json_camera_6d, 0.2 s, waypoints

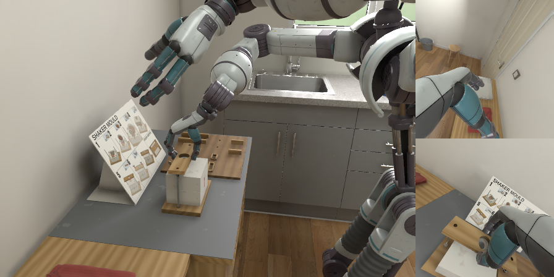R -87 58 1353, -2 92 40, -98 -9 16, 50, tips 21 22 153, 29 92 155, 6 93 155. L -117 -130 728, -76 48 43, 1 -66 75, 119, tips 21 14 152, 30 -130 154, 6 -130 154. Base. Camera 787, 1 -91 -41
{"right": {"position": [-0.087, 0.058, 1.353], "rotation": [-0.180, 0.392, -0.902, -0.983, -0.089, 0.158], "gripper": 0.050, "thumb": [0.021, 0.022, 0.153], "index": [0.029, 0.092, 0.155], "middle": [0.006, 0.093, 0.155]}, "left": {"position": [-0.117, -0.130, 0.728], "rotation": [-0.647, -0.576, -0.499, 0.007, -0.660, 0.752], "gripper": 0.119, "thumb": [0.021, 0.014, 0.152], "index": [0.030, -0.130, 0.154], "middle": [0.006, -0.130, 0.154]}, "base": [0.000, 0.000, 0.000]}

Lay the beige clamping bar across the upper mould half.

{"right": {"position": [-0.086, 0.060, 1.354], "rotation": [-0.180, 0.392, -0.902, -0.983, -0.090, 0.158], "gripper": 0.036, "thumb": [0.023, 0.049, 0.147], "index": [0.029, 0.075, 0.151], "middle": [0.006, 0.083, 0.152]}, "left": {"position": [-0.117, -0.130, 0.728], "rotation": [-0.647, -0.576, -0.499, 0.009, -0.660, 0.751], "gripper": 0.119, "thumb": [0.021, 0.013, 0.152], "index": [0.030, -0.130, 0.154], "middle": [0.006, -0.130, 0.154]}, "base": [0.000, 0.000, 0.000]}
